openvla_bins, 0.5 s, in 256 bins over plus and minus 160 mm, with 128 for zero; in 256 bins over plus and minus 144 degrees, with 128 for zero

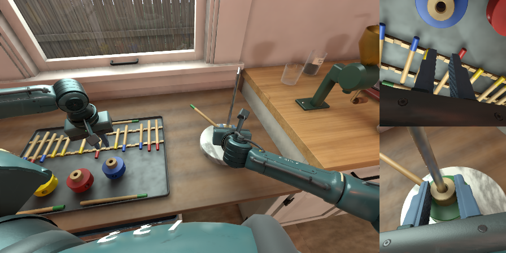R 136 5 633, 9 -29 95, 99 8 -7, 30. L -285 57 568, -6 61 79, -94 24 -25, 18. Base. Head 21 45. Camera 555, 0 -71 -71

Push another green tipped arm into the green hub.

128 128 128 128 140 140 46 49 162 94 128 109 109 41 128 128 128 128 128
